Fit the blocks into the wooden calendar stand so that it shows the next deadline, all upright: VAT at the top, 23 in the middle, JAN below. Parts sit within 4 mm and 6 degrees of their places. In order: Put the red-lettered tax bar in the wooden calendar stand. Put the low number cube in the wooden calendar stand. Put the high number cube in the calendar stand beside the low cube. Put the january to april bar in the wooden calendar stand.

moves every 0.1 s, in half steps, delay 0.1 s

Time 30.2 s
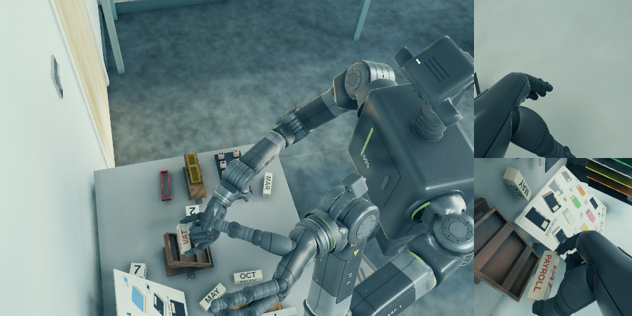C555 R472803395414549485520506402051t515503625i516594626m506545563r490542556l478542551e552790486 L497650314401489502501508600096t515512623i521394624m504394625r487393622l472396602e548731311

hold
hold
hold
R498506499498502499500
R494514498e509508488
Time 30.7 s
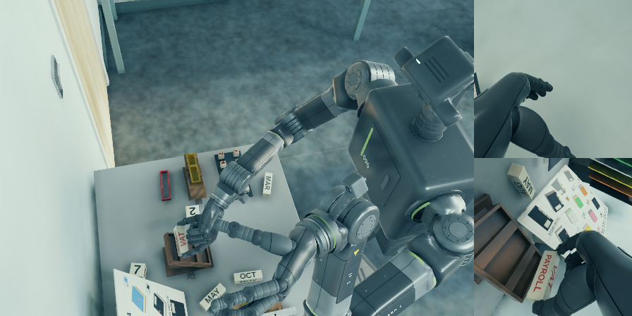C555 R471804395414548485520505402051t515503625i516594626m506545563r490542556l478542551e552790486 L497650314401489502501508600096t515512623i521394624m504394625r487393622l472396602e548731311

R490520499496504501500e510510486
R490516499496504501500
R492512500
R494506498498502501500
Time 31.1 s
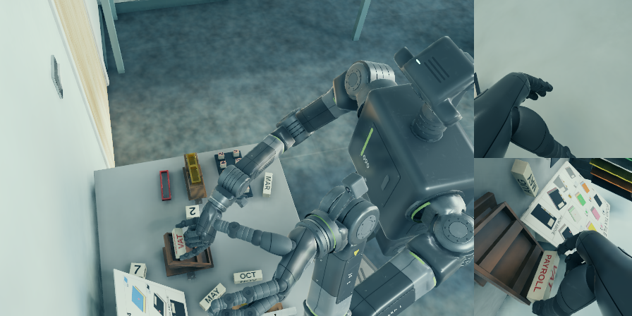C555 R469808394414548486518503402051t515503625i516594626m506545563r490542556l478542551e554792484 L497650314401489502501508600096t515512623i521394624m504394625r487393622l472396602e548731311

R495502495
R494498490498500501500
R496500493492498512500
R501510498487496525500
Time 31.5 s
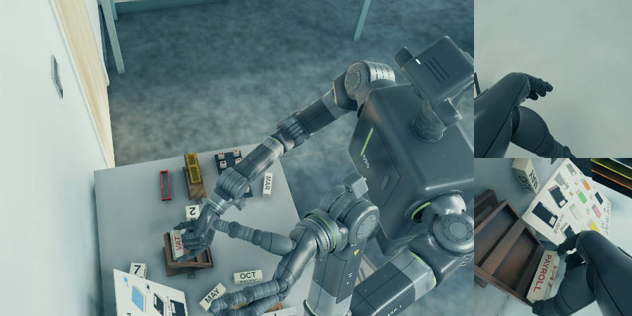C555 R468809393413547486517502402051t516503625i516593626m506545563r490542556l478542551e553792483 L497650314401489502501508600096t515512623i521394624m504394625r487393622l472396602e548731311

R505516503485496533500t502518500i500485501r500501499
R503516503485496531500
R501514504490498520500
R499514504
